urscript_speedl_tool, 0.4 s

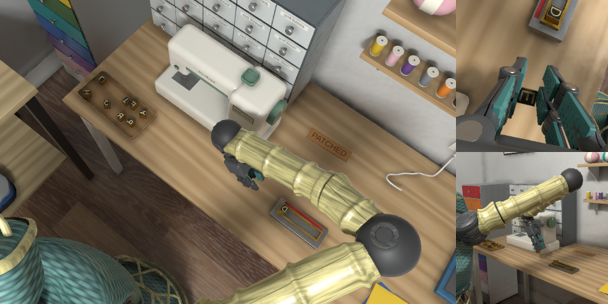R 145 1192 389, 39 89 -22, -50 0 -86, 23. Camera 1286, 5 93 37, 100 -6 0

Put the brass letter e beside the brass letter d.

speedl(in_tool([0.244, 0.035, 0.141, -0.09, -0.01, 0.20]), a=5)
rq_move(223)
